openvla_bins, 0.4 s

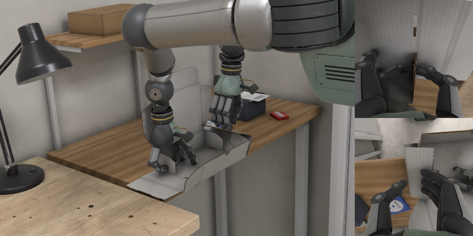R 152 9 1593, -2 95 32, -66 23 -72, 30, tips 0 -24 145, 23 23 147, 0 23 147, -23 23 146. L -25 144 1483, 9 93 36, -68 32 -65, 0, tips 0 10 127, 23 -80 144, 0 -5 130, -23 -80 144. Base. Camera 616, -6 -95 -32

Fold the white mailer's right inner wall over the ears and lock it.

128 129 128 123 127 133 63 128 127 129 128 129 128 128 129 128 128 129 128 128 128 128 128 128 128 0 128 128 128 128 128 128 128 128 128 128 128 128 128 128 128
